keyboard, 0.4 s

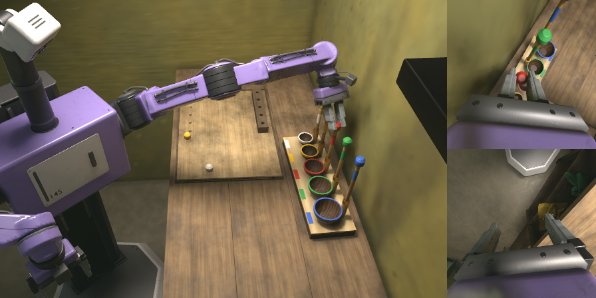R -370 876 442, 0 100 0, 73 0 68, 94. L 348 809 931, 25 82 -52, -90 0 -43, 25. Base. Camera 1058, 0 70 71, 100 0 0

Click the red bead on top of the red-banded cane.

L> r1 z11
